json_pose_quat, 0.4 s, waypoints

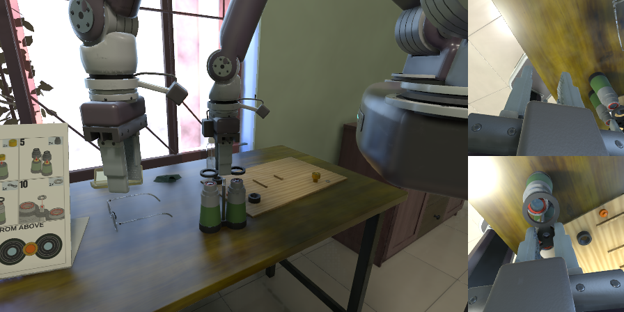R 422 -20 153, 0 -1 -100, 70 -72 0, 22. L 459 221 208, 0 -1 -100, 40 -92 1, 36. Base. Camera 133 481 382, 44 -84 -33, -88 -47 3
{"right": {"position": [0.422, -0.020, 0.153], "rotation": [0.003, 0.927, 0.375, -0.003], "gripper": 0.022}, "left": {"position": [0.459, 0.221, 0.208], "rotation": [0.006, 0.979, 0.204, -0.002], "gripper": 0.036}, "base": [0.000, 0.000, 0.000]}

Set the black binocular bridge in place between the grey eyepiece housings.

{"right": {"position": [0.418, -0.014, 0.149], "rotation": [0.001, 0.927, 0.375, -0.004], "gripper": 0.000}, "left": {"position": [0.466, 0.285, 0.223], "rotation": [0.002, 0.990, 0.138, -0.002]}}
